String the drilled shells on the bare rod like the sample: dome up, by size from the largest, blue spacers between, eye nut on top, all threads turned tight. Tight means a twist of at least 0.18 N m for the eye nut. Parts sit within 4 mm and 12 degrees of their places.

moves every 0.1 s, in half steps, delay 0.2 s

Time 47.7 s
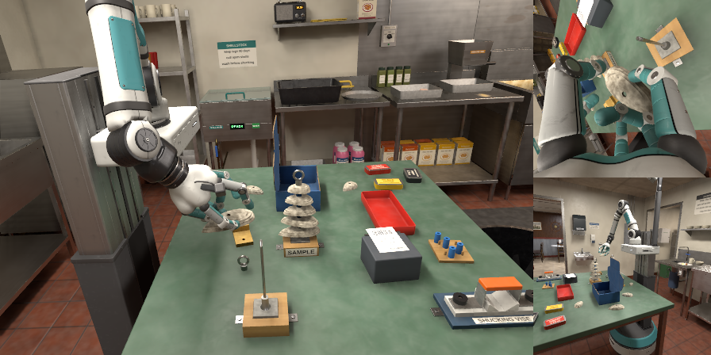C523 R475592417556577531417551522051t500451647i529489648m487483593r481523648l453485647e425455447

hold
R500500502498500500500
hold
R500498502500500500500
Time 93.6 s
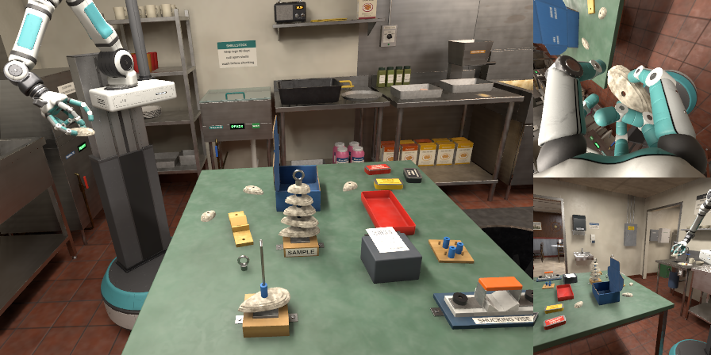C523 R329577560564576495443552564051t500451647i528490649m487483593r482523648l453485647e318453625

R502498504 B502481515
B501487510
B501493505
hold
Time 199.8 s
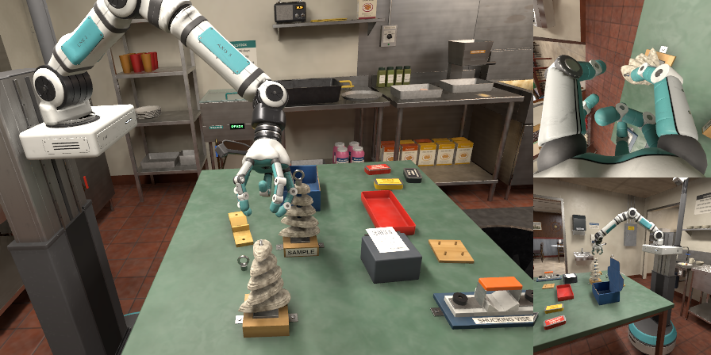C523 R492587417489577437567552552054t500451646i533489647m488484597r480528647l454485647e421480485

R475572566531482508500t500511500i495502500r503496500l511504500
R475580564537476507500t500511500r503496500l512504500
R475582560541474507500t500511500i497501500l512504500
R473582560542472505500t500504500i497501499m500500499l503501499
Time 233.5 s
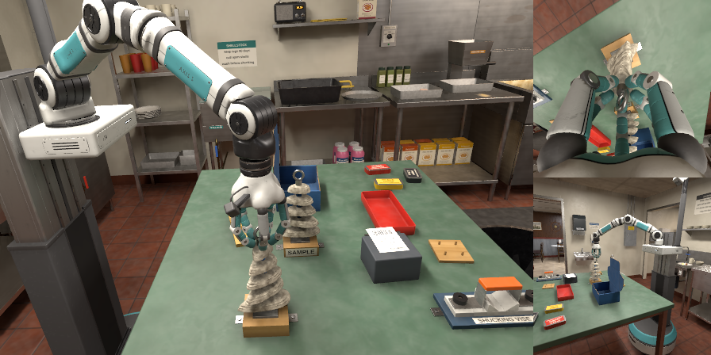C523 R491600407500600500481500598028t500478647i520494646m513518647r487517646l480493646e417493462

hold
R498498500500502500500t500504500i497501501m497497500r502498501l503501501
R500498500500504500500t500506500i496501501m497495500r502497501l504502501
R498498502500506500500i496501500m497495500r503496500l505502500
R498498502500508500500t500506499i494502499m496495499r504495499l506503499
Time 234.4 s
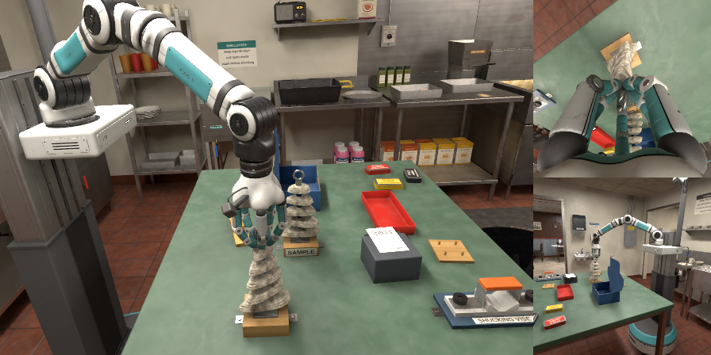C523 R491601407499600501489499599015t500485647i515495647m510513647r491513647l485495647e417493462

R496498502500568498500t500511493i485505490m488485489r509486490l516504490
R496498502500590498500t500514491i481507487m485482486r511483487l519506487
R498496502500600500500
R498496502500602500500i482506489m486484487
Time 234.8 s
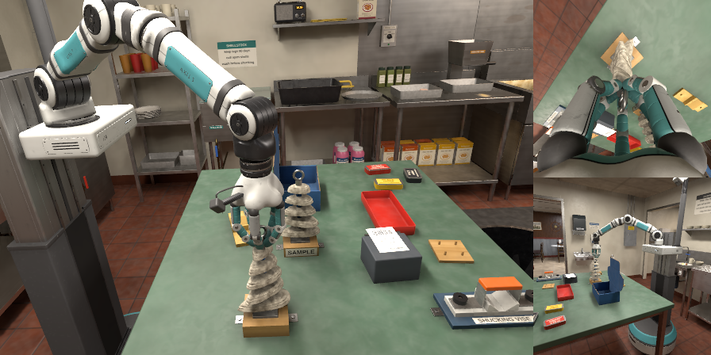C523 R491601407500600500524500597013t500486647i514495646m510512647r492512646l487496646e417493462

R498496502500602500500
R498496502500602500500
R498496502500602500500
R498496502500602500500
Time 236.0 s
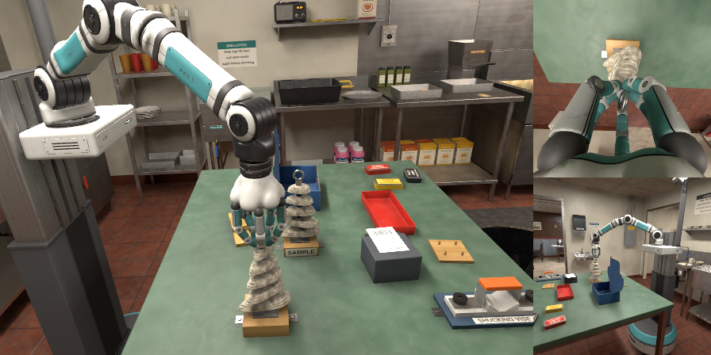C523 R491601407500600501562501422012t500487646i513496646m510511647r492511646l488496646e417493462

R496496502500602498500
R496496502500602500500
R498496502500602500500
R498494502500600500500
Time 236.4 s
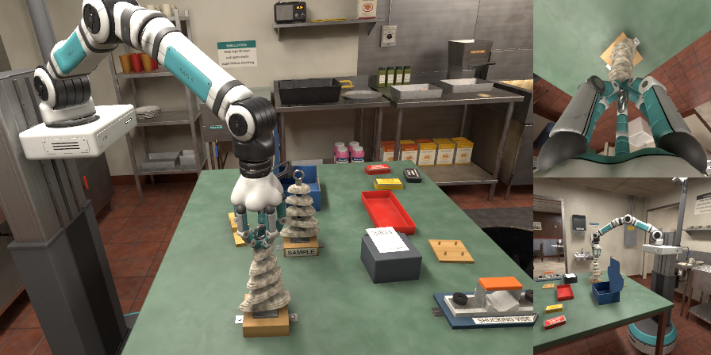C523 R491601407500600500479500402012t500487646i513496646m509511647r492512646l487496646e417493462

R498494502500600500500
R498496500500602500500
R498494500500602500500m484485487
R496494502500602500500
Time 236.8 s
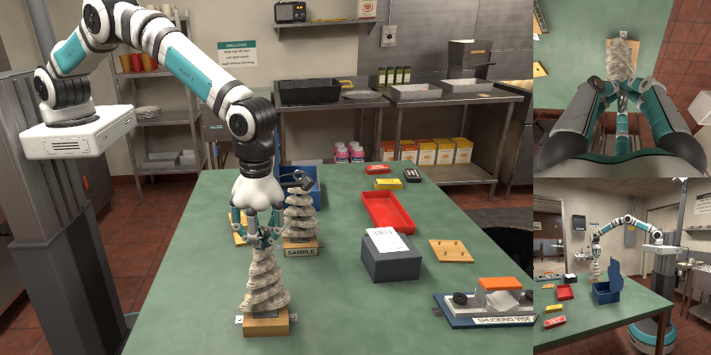C523 R491601407500600500423500437012t500487646i513496646m509511647r492512646l487496646e417493462

R496496502500602500500
R498494502498594500500
R498494502498558500500
R498496502500520500500
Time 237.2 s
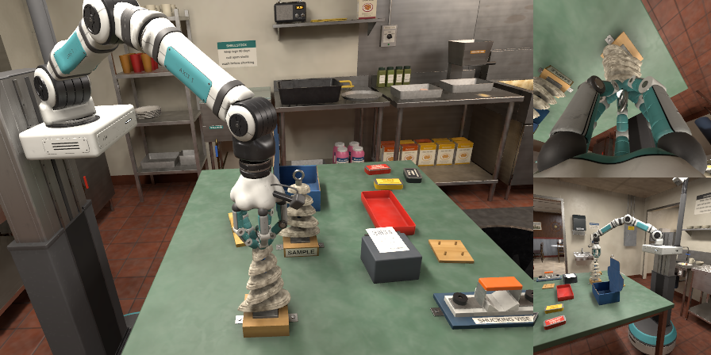C523 R491601407500600500402500519012t500487646i513496646m509512647r492512646l487496646e417493462

hold
hold
hold
R498494502
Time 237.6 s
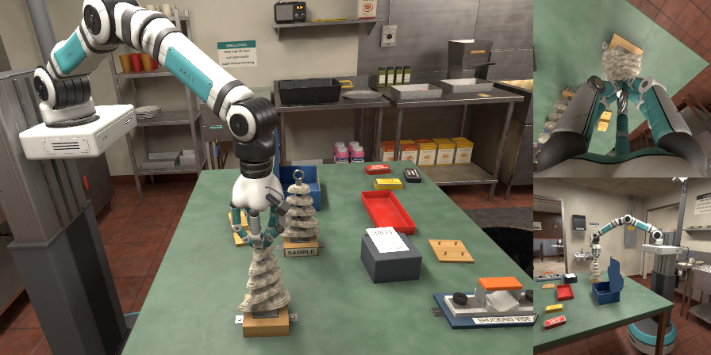C523 R491601407500600500410500544012t500487646i513496646m509512647r492512646l487496646e417493462

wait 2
R496492502500498500500t500507496i491503495m492492494r506492495l509504495
R496492502500496500500t500499500i499500500m500499500r500499500l501500500
R498494502500490498500i501500500m500501500r500501500l499500500
R498494502500482498500m500501500
R496496502500468500500t500500499i500500499m500501499r500501499l500500499
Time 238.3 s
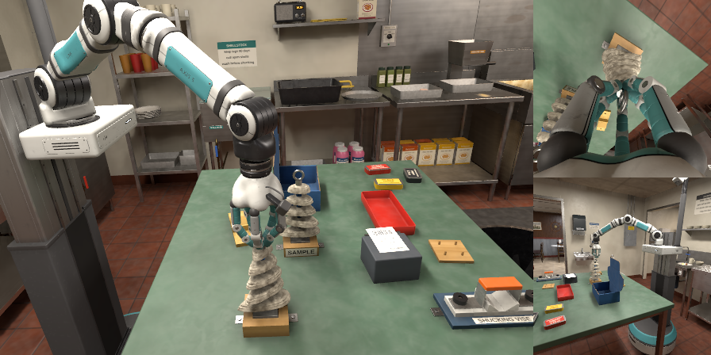C523 R491601407499600500409499542014t500486646i514496646m509512647r491512647l487496647e417493462

R496498502500450500500t500499499i501499499m501501499l500500499
R498498502500426500500t500495499i505498499m503504499r497504499l496499499
R498498502500406500500t500493500i507497500r496505500l494499499
R498498502500398500500i505498501
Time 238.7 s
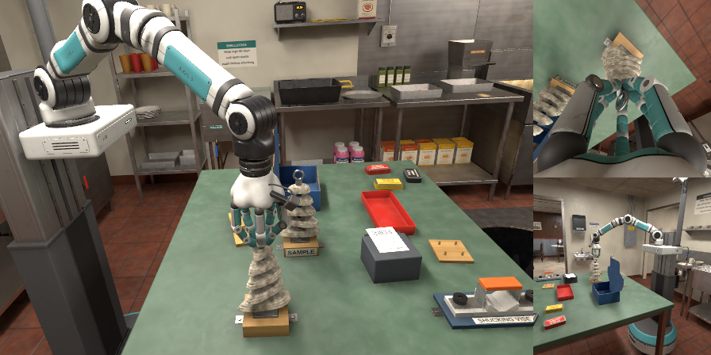C523 R491600407500600500402500518017t500485646i515496646m510514647r490514646l485494647e417493462

R496498502500398500500t500497501r498502501
R496498502500398500500l499500501
R498498502500398500500
R498498502500398500500
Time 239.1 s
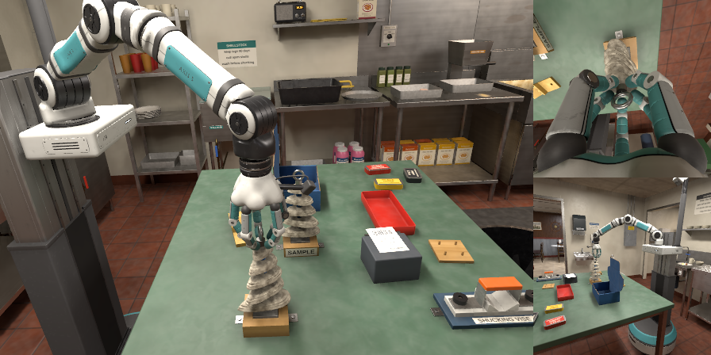C523 R491601407500600500415500447028t500478646i521493647m512517646r487518646l480493646e417493462

R498498502500398498500
R498498500500396498500
R496498500500396500500
R496498502500398500500
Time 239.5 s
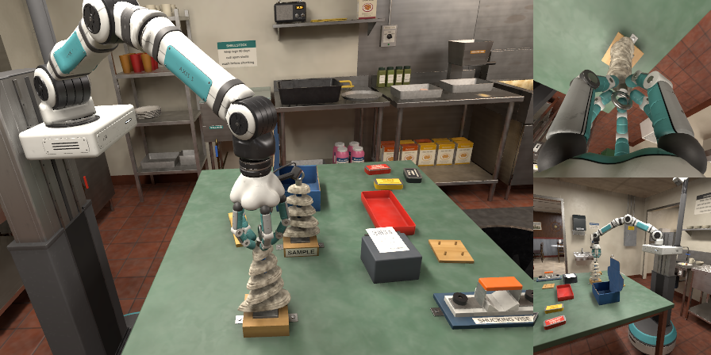C523 R491601407500600500469500405028t500478647i521493647m513517646r487518647l479493647e417493462

R498496502500398500500
R498496502500398500500
R498498502500398500500
R498498502500398500500
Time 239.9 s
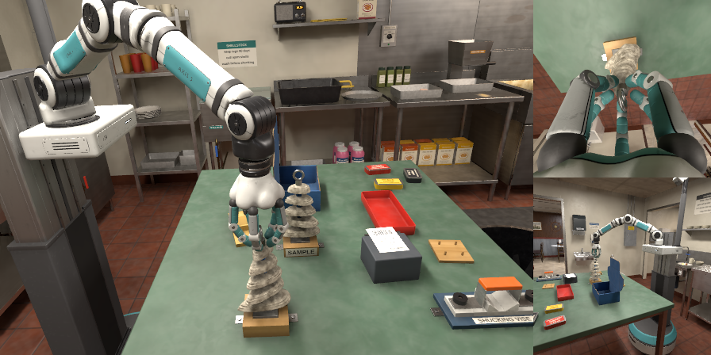C523 R491600407500600500554500416028t500478647i521493647m513517646r487518647l480494647e417493462

R498498502500398500500
R498498502500396500500
R498498502500396500500
R498496502500398500500
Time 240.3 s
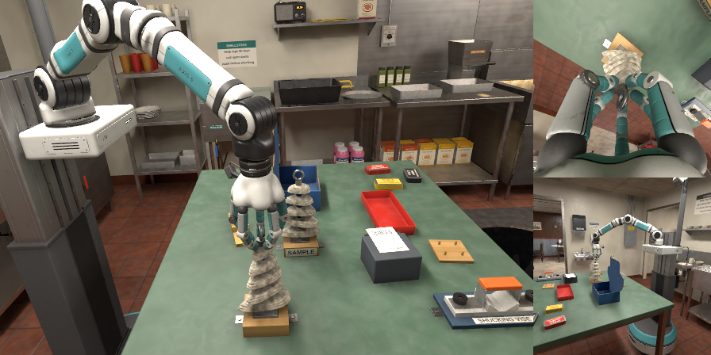C523 R491601407500600501595500469028t500478647i521493647m513517646r487518647l480494647e417493462

R498496500500398498500
R498498500500398498500
R496498502498398500500
R496498502498398500500
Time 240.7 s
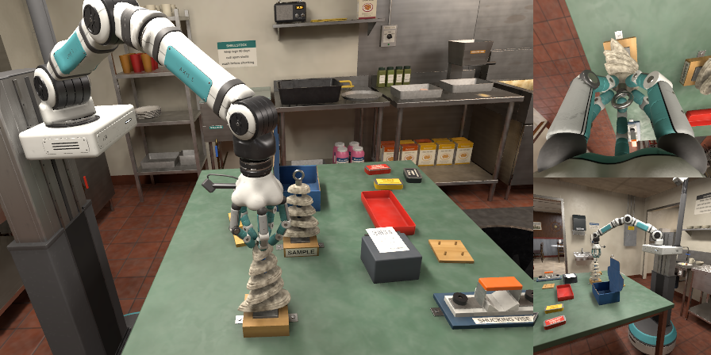C523 R491601407500600501584500554028t500478647i521493647m513517646r487518647l480494647e417493462

R498496502500398500500
R498498502500396500500
R498498502500404500500
R498498502500442500500
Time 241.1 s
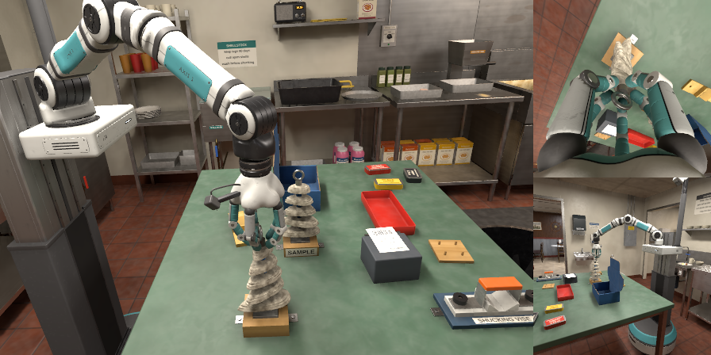C523 R491601407500600500521500598028t500478647i521493647m513517646r487518647l480494647e417493462

R498496502500480500500
hold
hold
R496500500500502498500t500502500i498501500m499499500r501498500l502500500
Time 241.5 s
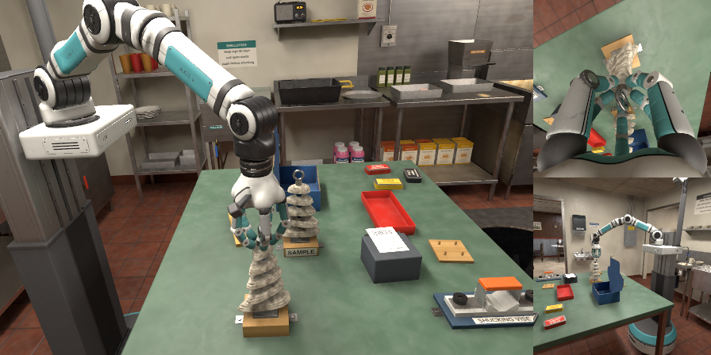C523 R491601407499600500475500597028t500478647i521493647m513517646r487518647l480494647e417493462

R496500500500504498500t500505500i495502500m497496500r503496500l505501500
R498498502500508500500r503496500
R498498502500510500500t500505500i495502500m497496500r503496500l505502500
R498498502500512500500t500505500i494502500m497496500r503495500l506502500
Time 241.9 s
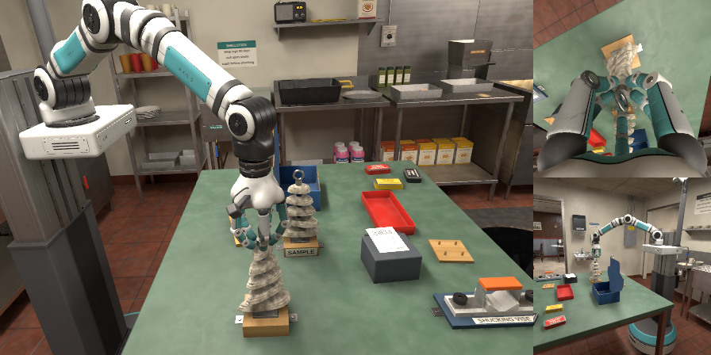C523 R490601407500600500476500597027t500479647i520494647m512517646r487517647l480494647e417493462

R498498502500518500500t500505500i494501500m497496500r503495500l505502500
R498498502500530500500t500500499i494502500m498497500r504495500l506502500
R498498502500544500500t500504498i495502497m497496497r503495497l506502497
R498498502500568500500t500509495i488505492m492490493r507489492l513503492
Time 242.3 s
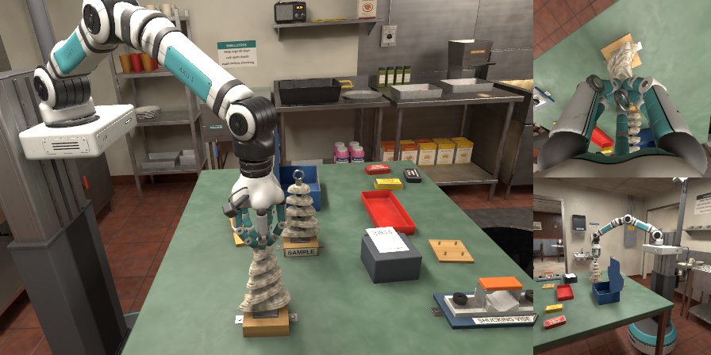C523 R491601407500600500487500599016t500485647i514496648m509513647r491513648l486495648e417493462

R498500502500592500500t500514492i481508486m488485488r511483486l520505486
R498498500500602500500t500514491i480509485m488484487r511482486l521505485
R496496502500602500500t500514492i481509486l520504487
R498496502498602500500t500513493m488485488
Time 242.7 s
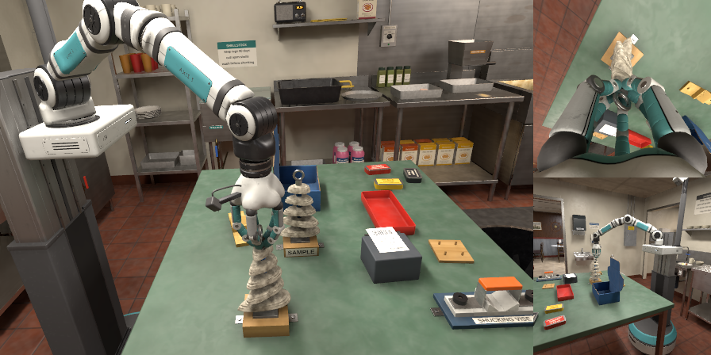C523 R491601407500600500527500596013t500486646i513495647m509511647r492512647l487497647e417493462

R498496502498602500500i482510487r510482487l520503487
R498496502500602500500
R498496502500604500500
R498496500500604500500
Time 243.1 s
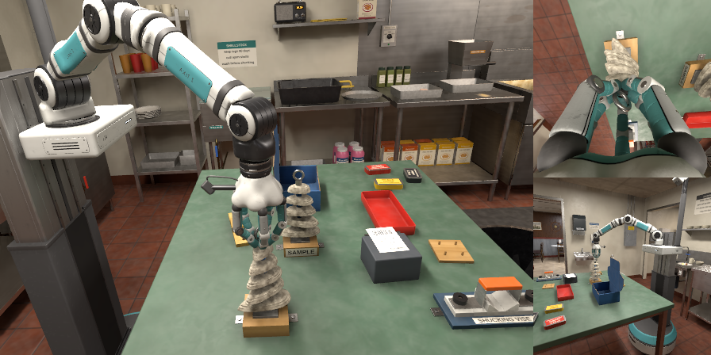C523 R491601407500600500592500540012t500486646i513494647m509511646r492512647l487497647e417493462

R498496502500602500500
R498496502500602500500i482511487r509482487l521502487
R498494502500604500500
R498494502500604500500
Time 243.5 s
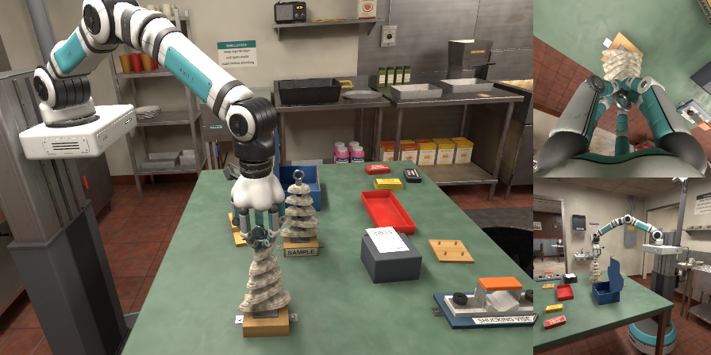C523 R491601407500600500596500472012t500486646i513494647m509511646r492512647l487497647e417493462

R496496500500602500500
R496496500500602498500
R498494502500604498500
R498494502500604500500i482512487l521502487
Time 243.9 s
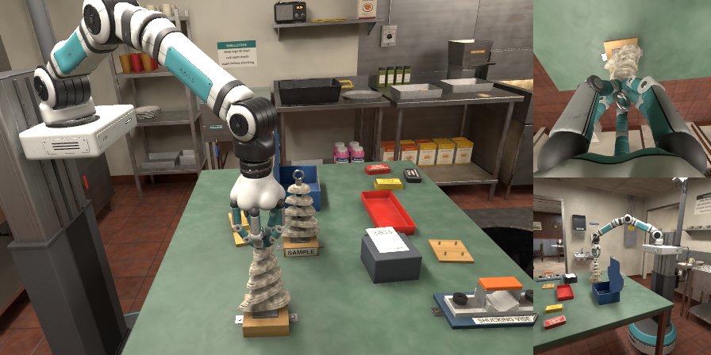C523 R491601407500600500540500408012t500486646i513495647m508511646r492511646l487496647e417493462

R498496502500602500500
R498494502500602500500
R498494502500602500500
R498496502500602500500
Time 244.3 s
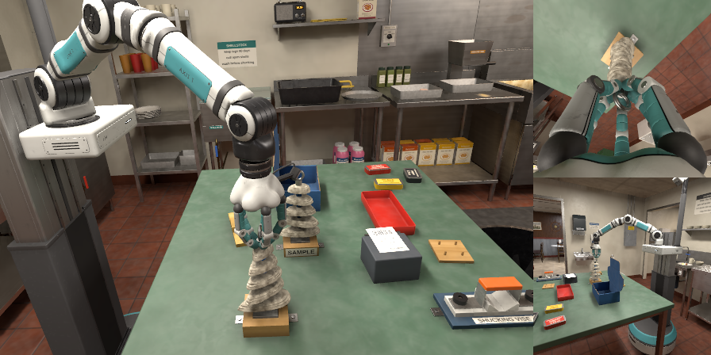C523 R491601407500600500463500407012t500486646i513495647m508511646r491511647l487496647e417493462

R498494502500604500500
R496494502500604500500
R496494502498602498500i482513487l521501487
R498494502498602498500
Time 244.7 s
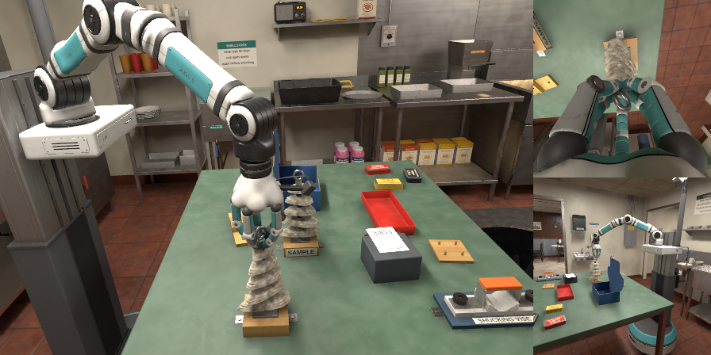C523 R491601407500600500412500452012t500486646i513495647m508511646r491511647l487496647e417493462

R498494502500596500500
R498494502500560500500
R498494502500522500500i482513486m487486488r512485488l521500487
hold
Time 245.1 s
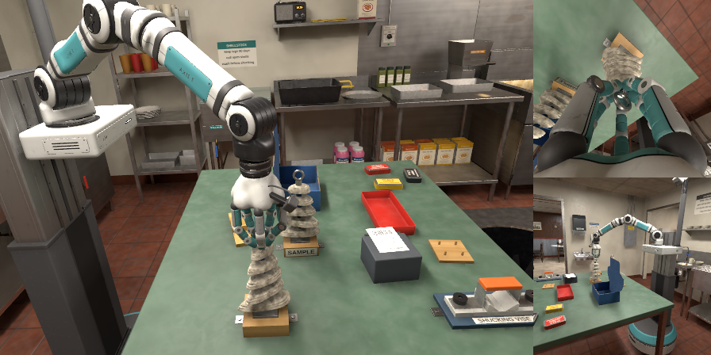C523 R491601407500600500404500527012t500486646i513495647m509511646r491510646l487496647e417493462

hold
hold
hold
Rt500512493m488485488r513486489
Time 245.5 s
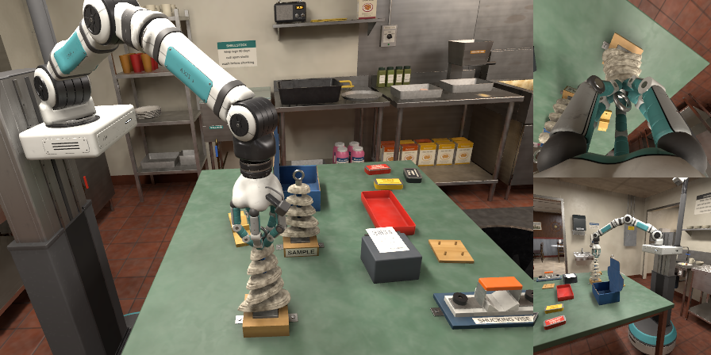C523 R491601407499600500410499544012t500487646i513496647m508512646r490510646l487496647e417493462

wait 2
R498492502500498500500t500506497i490506494m494492495r507493495l511500494
R498492502500494498500t500500501i499500500m500499500r500499500l501500500
R498494502500490498500t500499500i501500500m500501500r500500499l499500500
R496494502498482500500r500500499
R496496502498468500500t500500499i501500499m500500499r500500499l500500499
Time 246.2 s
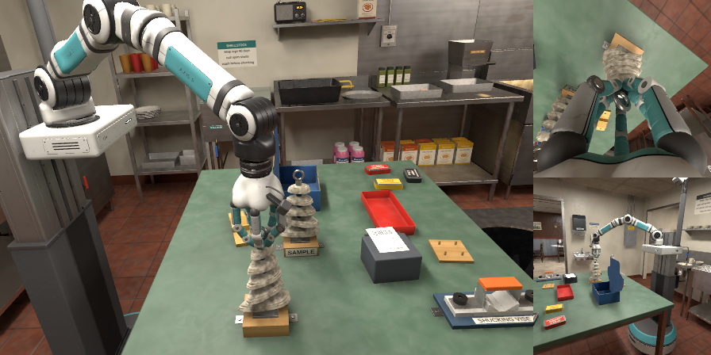C523 R491601407500600500409500541014t500485647i514495647m509512647r489511647l486496647e417493462

R498496502500450500500t500499499m501500499r500501499l500500499
R496498502500426500500t500496499i505498499m503503499r498504499l495498499
R496498502500408500500t500491499i508497500m506507499r496509500l490497499
R498498502500402500500t500488499i511497500m507509500r495511500l486495499
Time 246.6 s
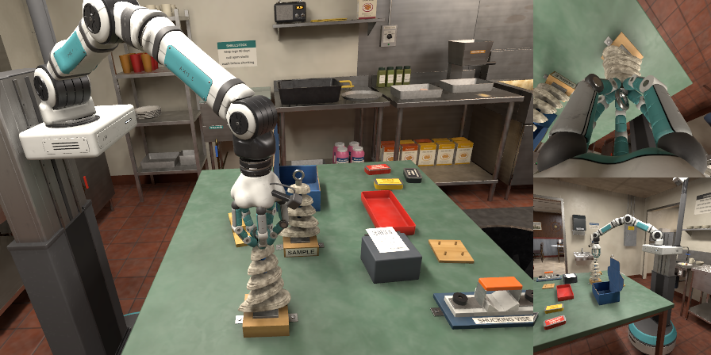C523 R491600407500600500401500511018t500483647i515495647m509514647r488512646l485495647e417493462

R498500502500400500500t500488500i512496500m508510500r494511500l487496500
R498498502500400500500t500489501i512496501m507510501r494510501l489496501
R498498500500400500500t500489501i512496501m507510501r494510501l490497501
R496498500500400500500t500489501i512496501m507510501r493510501l490497501
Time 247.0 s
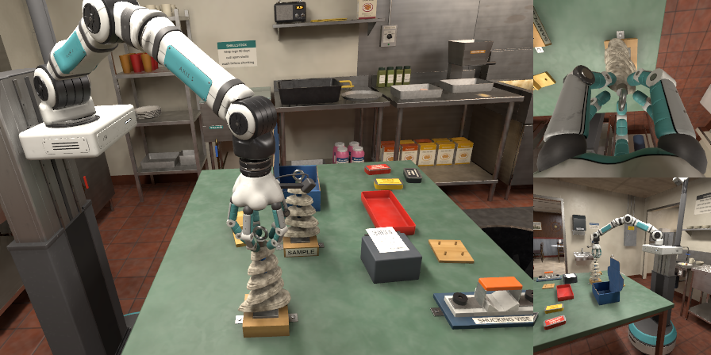C523 R491601407500600500420500440041t500471646i526492646m517523646r483522646l472491646e417493462

R496498502500400500500t500489500i511496500m507510500r493510500l489497500
R498496502500398500500t500489500i511496500m507510500r493510500l489496500
R498498502500398500500t500489500i511496500m507510500r493510500l488496500
R498498502500400500500t500488500i512496500m507510500r493510500l488496500
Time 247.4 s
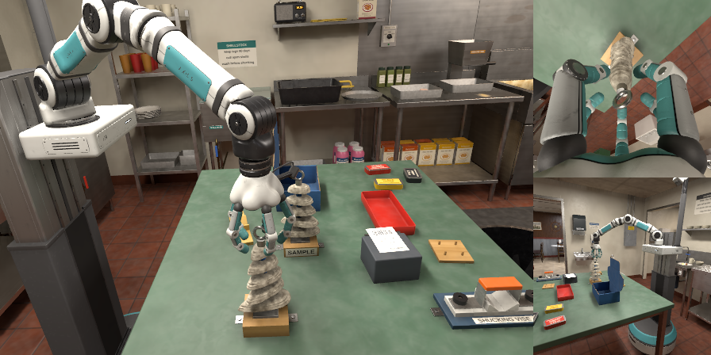C523 R491601407500600500485500401069t500457647i540487647m525534647r475534647l461487647e417493462

R498498502500400500500t500492500
R498498502500400500500
R498498502500400500500
R498496500500400500500
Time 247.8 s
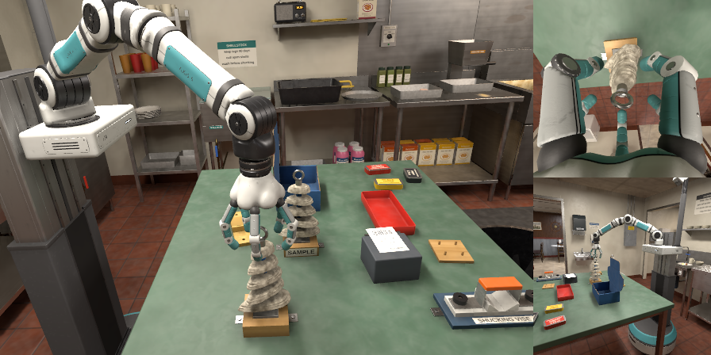C523 R491601407500600500558500419093t500445647i551483647m532544647r468544647l448483647e417493462

R496496500500400500500
R496498502500400500500
R498498504500400500500
R503496512500400500500
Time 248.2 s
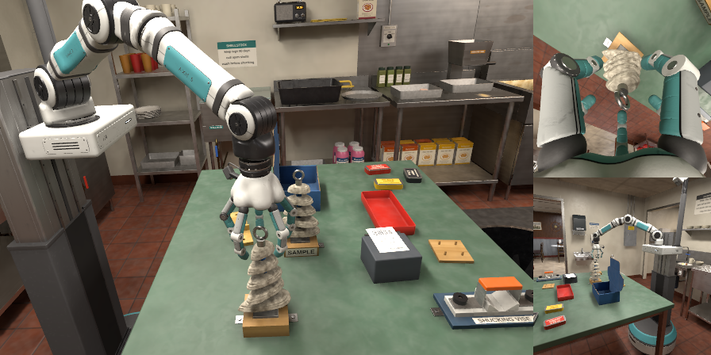C523 R491601407500600500598500482095t500444647i553483647m532545647r468545647l447483647e417493462

R506494520500406500500
R506494524500442500500
R504494524
R504496524
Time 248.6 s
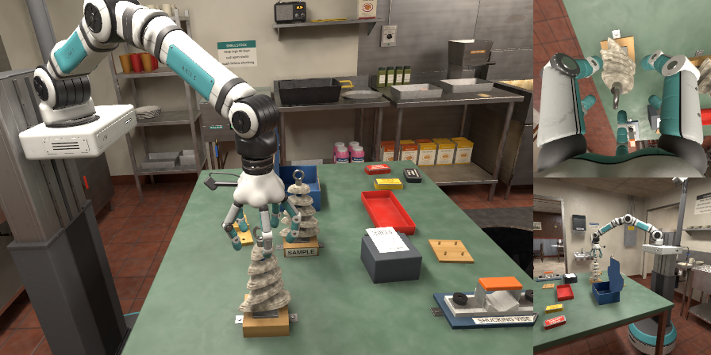C523 R492600410500600501586500550095t500444647i553483647m532545647r468545647l447483647e418493463

R506496522
R503496514
hold
hold
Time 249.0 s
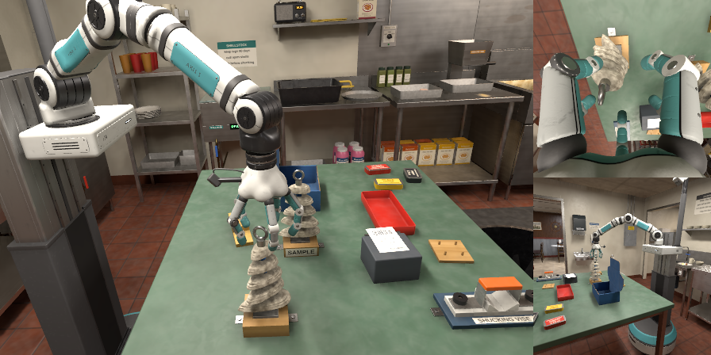C523 R493600414500600501585500553095t500444647i553483647m532545647r468545647l447483647e418491465

hold
hold
R498498500
R498500500
R498500500
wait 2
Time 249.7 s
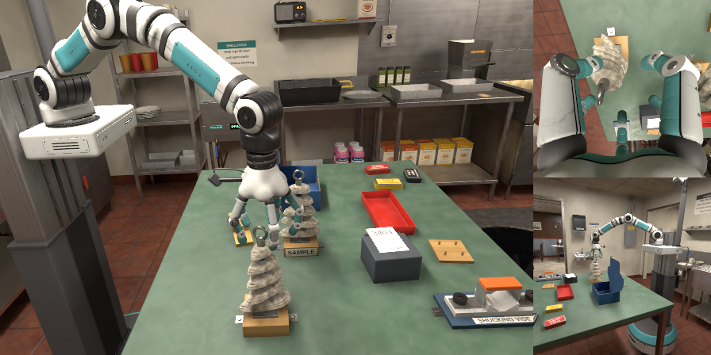C523 R493600414500600501585500553095t500444647i553483647m532545647r468545647l447483647e418491465

Rt500496500i504499500m494491500r498503500l496499500
Rm496494503
Rr498503500
Rm491487497
Rm491487497
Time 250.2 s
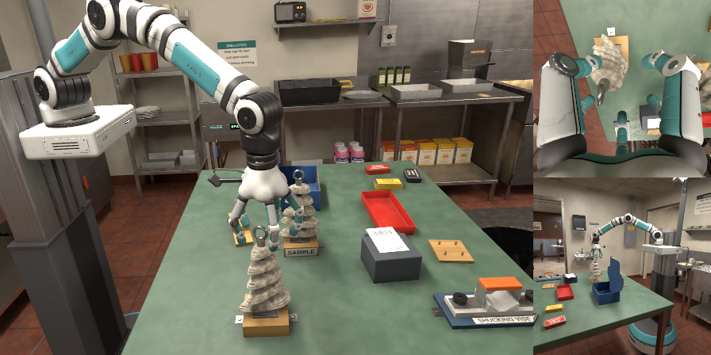C523 R493600414500600501585500553094t500442647i555482647m529541647r466546647l445482647e418491465

Rm491487497
Rm491488496
Rm492488495
Rm492489495
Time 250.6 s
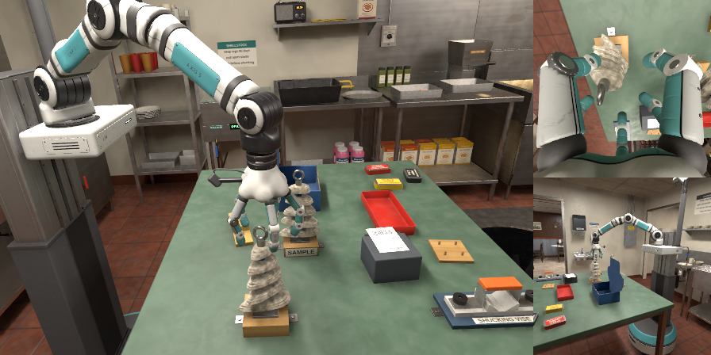C523 R493600414500600501585500553087t500441647i556482647m521529646r465548647l444482647e418491465

Rm493490496
Rm493491496
Rm493491496
R498498502500498500500m494491495
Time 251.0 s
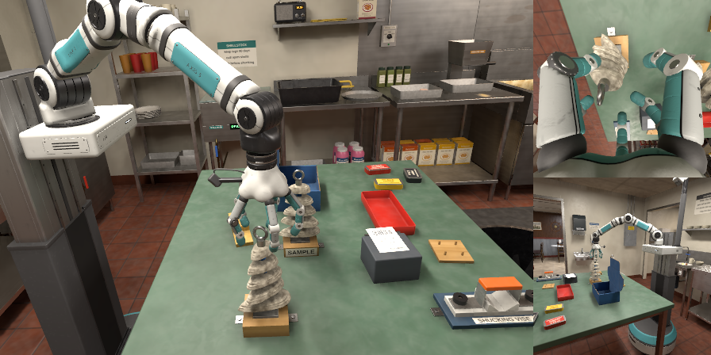C523 R493600414500600501585500553077t500441647i556482647m513517642r465548647l444482647e418491465

R496500502500496500500m494491495
R496502502500494498500m494492495
R496500500500494498500m494492495
R496500500500494500500m494492494
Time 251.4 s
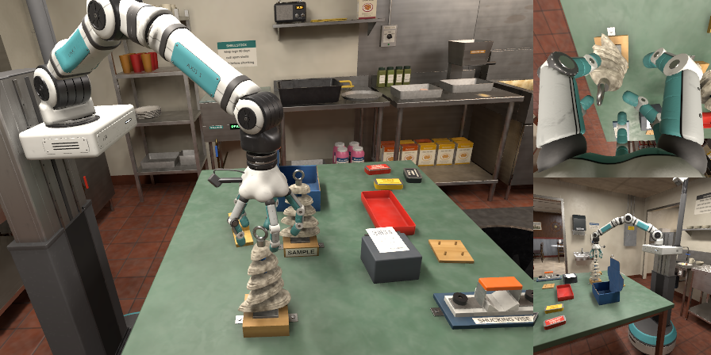C523 R493600414499600501584500554069t500441647i556482647m505507637r465548647l444482647e418491465

R496502502498494500500m494492494
R496502502498494500500m494492493
R496500502500494500500m494493493
R496500502500494500500m496494495
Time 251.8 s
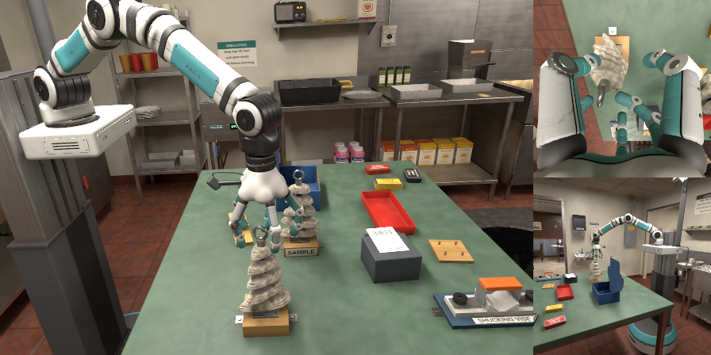C523 R493601414500600500582500557065t500441647i556482647m498498631r465548647l444482647e418491465

R496502502500494500500
R496502502500494500500m499498498
hold
hold
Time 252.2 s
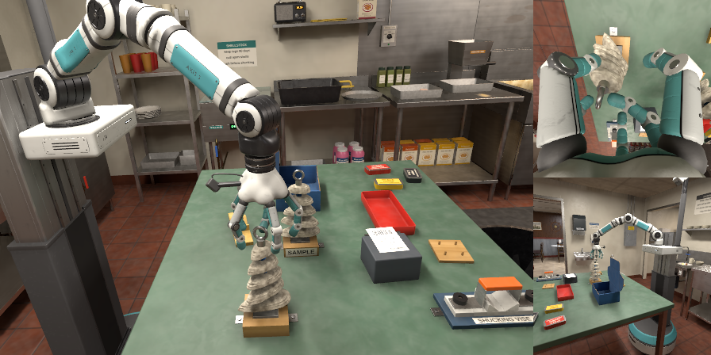C523 R493602414500600500579500562072t500441647i556482647m492489624r465548647l444482647e418491465

hold
R495496486
R490496475500502500500
R488498469
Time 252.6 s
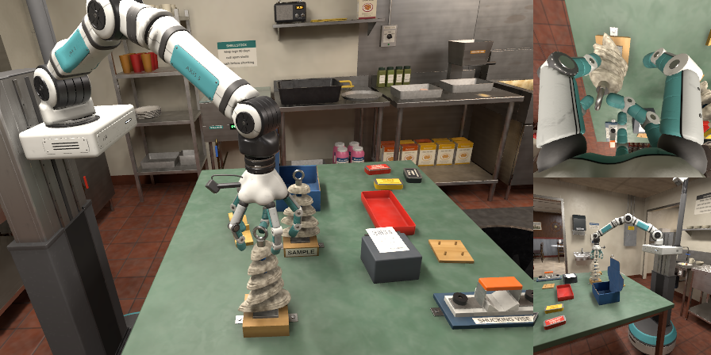C523 R493602414500600500578500563072t500441647i556482647m492488623r465548647l444482647e418491465

R490500473
R493498483
hold
Rm500500499
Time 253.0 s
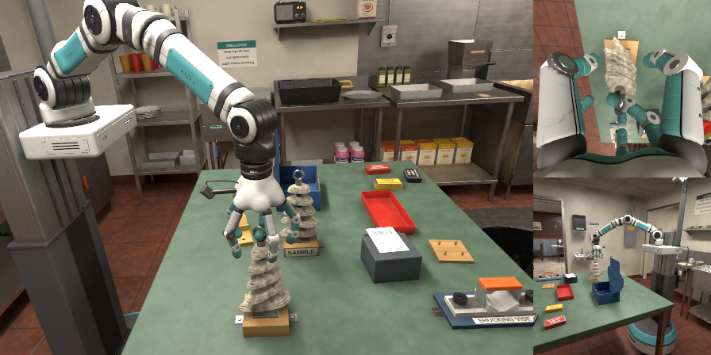C523 R491602408499600500578500562072t500441647i556482647m492489623r465548647l444482647e418493462

hold
Rm499500498
hold
Rm499499499
R498496504
Rm500498500
hold
Rm501498500
